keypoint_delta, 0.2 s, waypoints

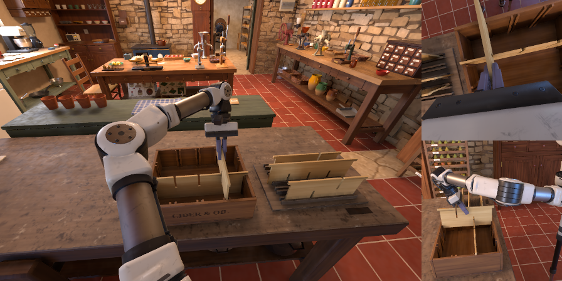R 40 416 476, 4 89 -46, -100 0 -9, 5. Base. Camera 1412, 0 59 81, 100 0 0

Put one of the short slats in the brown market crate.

R499533499495502505505502506 B500500500
